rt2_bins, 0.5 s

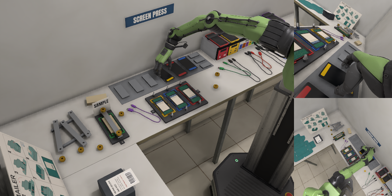R 105 -702 37, 1 7 -100, 99 -12 0, 70, tips 15 4 124, 24 89 125, 6 89 125, -10 40 66. Base. Camera 1130 159 1128, -51 -50 -70, -69 72 -1

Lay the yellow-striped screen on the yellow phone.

0 127 129 123 125 127 127 70 128 128 128 128 128 128 128 128 128 128 128 128 128 128 128
